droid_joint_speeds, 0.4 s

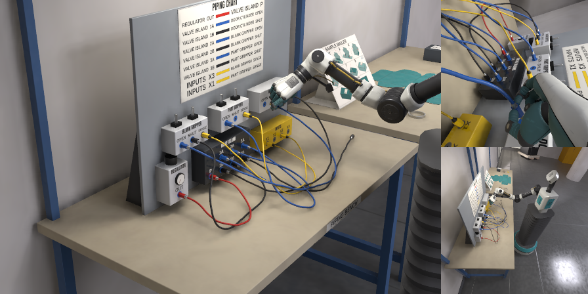R joints 43 19 77 47 -79 -82, 661 -299 211, 55 -13 -83, 31 95 5, 1, tips 18 35 105, 18 58 107, 6 45 63, -10 43 55, -22 42 50. Torso joints 415. Base. Camera 149 1696 963, 31 -86 -40, -94 -34 -1

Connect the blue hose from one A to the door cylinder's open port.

[0.07, -0.02, -0.16, -0.01, 0.05, -0.08, 1.00, -0.005, -0.022, 0.015, -0.004, 0.015, 0.013, 0.000, 0.003, -0.003, 0.000, 0.000, 0.000, 0.000, 0.000, 0.000, 0.000, 0.000, 0.000, 0.000]
